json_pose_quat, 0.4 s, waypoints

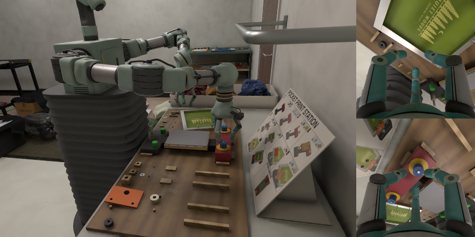R 611 -151 106, 0 0 -100, -99 -14 0, 43, tips 0 -30 147, 25 14 146, -25 15 147. L 394 191 117, 0 0 -100, 99 -16 0, 44, tips 0 30 147, 26 -15 147, -26 -15 146. Base. Camera 623 -947 521, -21 90 -39, 98 21 -6
{"right": {"position": [0.611, -0.151, 0.106], "rotation": [0.000, -0.754, 0.657, -0.002], "gripper": 0.043, "thumb": [0.000, -0.030, 0.147], "index": [0.025, 0.014, 0.146], "middle": [-0.025, 0.015, 0.147]}, "left": {"position": [0.394, 0.191, 0.117], "rotation": [0.001, -0.762, -0.647, 0.000], "gripper": 0.044, "thumb": [0.000, 0.030, 0.147], "index": [0.026, -0.015, 0.147], "middle": [-0.026, -0.015, 0.146]}, "base": [0.000, 0.000, 0.000]}

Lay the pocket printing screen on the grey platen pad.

{"right": {"position": [0.607, -0.002, 0.119], "rotation": [-0.002, -0.848, 0.529, -0.001], "gripper": 0.045, "thumb": [0.000, -0.031, 0.147], "index": [0.026, 0.015, 0.146], "middle": [-0.026, 0.015, 0.147]}, "left": {"position": [0.349, 0.221, 0.061], "rotation": [0.001, -0.807, -0.590, 0.001], "thumb": [0.000, 0.031, 0.147], "index": [0.026, -0.015, 0.146]}}
